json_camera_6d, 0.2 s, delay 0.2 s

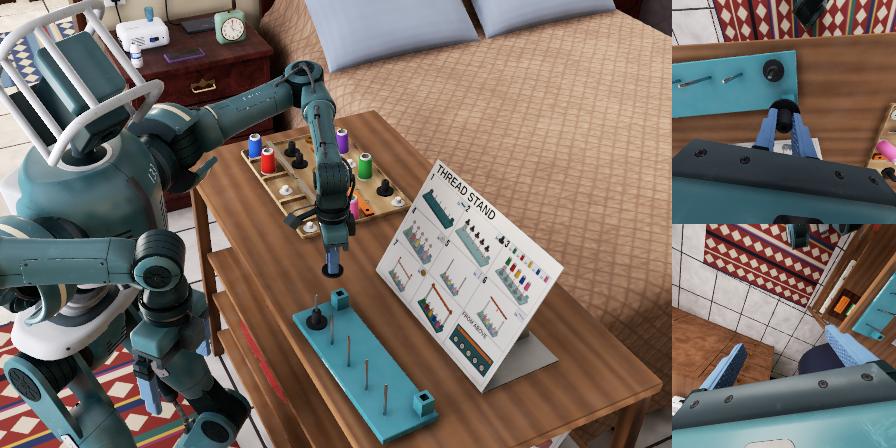R -220 212 1136, 0 80 60, 43 -54 72, 110. L -7 81 1672, 0 80 60, -17 -60 79, 20. Base. Camera 1220, 0 -80 -60
{"right": {"position": [-0.220, 0.212, 1.136], "rotation": [-0.902, -0.257, 0.348, 0.433, -0.541, 0.721], "gripper": 0.110}, "left": {"position": [-0.007, 0.081, 1.672], "rotation": [-0.986, 0.101, -0.131, -0.165, -0.597, 0.785], "gripper": 0.020}, "base": [0.000, 0.000, 0.000]}

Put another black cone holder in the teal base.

{"right": {"position": [-0.220, 0.212, 1.136], "rotation": [-0.902, -0.257, 0.348, 0.433, -0.542, 0.721], "gripper": 0.110}, "left": {"position": [-0.008, 0.128, 1.600], "rotation": [-0.986, 0.100, -0.130, -0.164, -0.592, 0.789], "gripper": 0.000}, "base": [0.000, 0.000, 0.000]}
